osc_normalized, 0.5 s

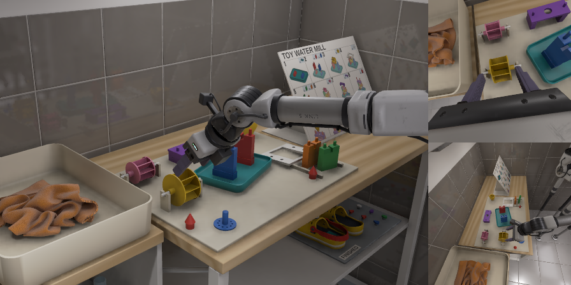R 684 417 115, 64 -6 -76, -9 -100 0, 66. Base. Camera 28 1183 590, 57 -73 -38, -78 -62 2

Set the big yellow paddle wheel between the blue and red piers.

[0.077, -0.007, -0.228, 0.007, -0.011, 0.000, -0.21, 0.000, 0.000, 0.000]
